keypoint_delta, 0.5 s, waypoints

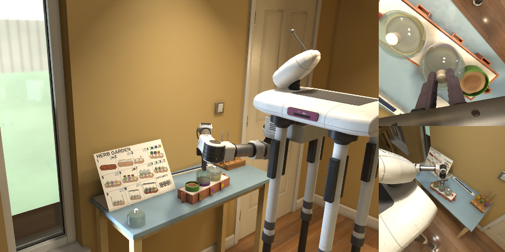R 101 748 1777, 0 100 0, 14 0 -99, 17. Base. Camera 900, 1 28 96, 100 -3 0

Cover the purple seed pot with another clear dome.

R500520500503500484498500516 B500500500
